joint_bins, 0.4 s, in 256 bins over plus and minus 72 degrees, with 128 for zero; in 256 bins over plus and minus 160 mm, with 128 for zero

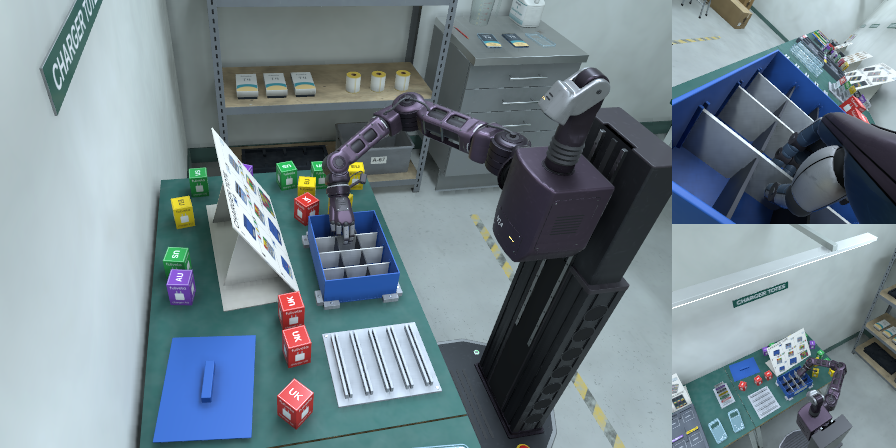R joints 88 62 -109 92 136 -55 -82, 449 -208 51, -3 13 -99, 2 99 13, 9, tips 12 28 104, 20 50 106, 5 50 105, -8 35 47, -18 35 43. Torso joints 614. Base. Camera 737 810 998, -19 -74 -65, -98 20 6

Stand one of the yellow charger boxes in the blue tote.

130 129 128 129 127 127 130 51 128 128 128 128 127 128 128 128 128 128 128 131 128 127 132 128 128 128 128
